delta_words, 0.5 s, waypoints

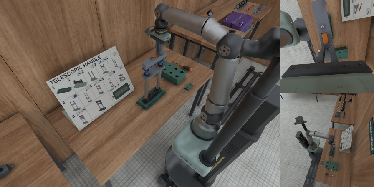R 111 559 844, 1 100 -1, -65 1 76, 16. Base. Camera 1633, 0 74 67, 100 0 0

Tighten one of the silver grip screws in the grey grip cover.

R down 9 ccw 36 B500500500
